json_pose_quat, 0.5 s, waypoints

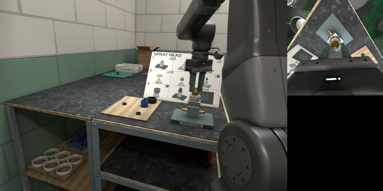R 528 -100 1055, 0 0 -100, -40 92 0, 38. Base. Camera -134 236 1237, 94 -16 -30, -16 -99 3
{"arm": {"position": [0.528, -0.100, 1.055], "rotation": [0.001, 0.204, -0.979, 0.000], "gripper": 0.038}, "base": [0.000, 0.000, 0.000]}

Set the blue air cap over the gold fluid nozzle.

{"arm": {"position": [0.587, -0.032, 1.082], "rotation": [0.000, 0.452, -0.892, 0.000], "gripper": 0.058}}
